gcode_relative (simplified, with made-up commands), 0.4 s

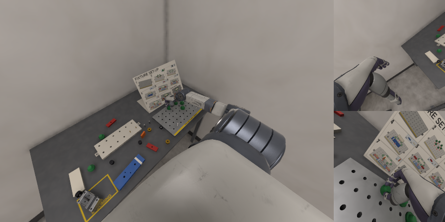R 526 -503 43, 4 2 -100, 100 2 4, 17, tips 16 30 124, 24 62 126, 6 62 125, -10 42 56, -22 42 51. L 332 511 484, 0 0 -100, -100 0 0, 96, tips 15 12 123, 21 -106 124, 4 -106 125, -13 -107 122, -28 -104 102. Base. Head -45 50. Camera 104 -54 721, 45 -45 -77, -71 -71 0

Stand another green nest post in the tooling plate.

T1 G91 G1 X-0.2 Y0.0 Z-2.5 A0.0 B0.0 C0.0 S25.1
T1 M100 (thumb) -0.7 -14.1 2.8
T1 M100 (index) 1.0 11.1 1.6
T1 M100 (middle) 0.2 7.3 1.4
